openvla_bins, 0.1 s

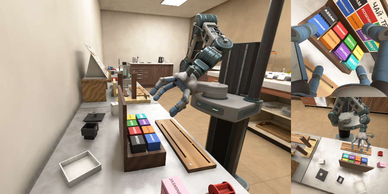R 74 25 560, -71 70 -3, -34 -31 89, 120, tips 0 -70 157, 69 0 158, 0 70 157, -69 0 157. Camera 376, 2 -96 -28

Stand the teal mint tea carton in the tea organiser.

130 128 126 125 133 132 191 128 128 128 128 128 128 128 128 128 128 128 128
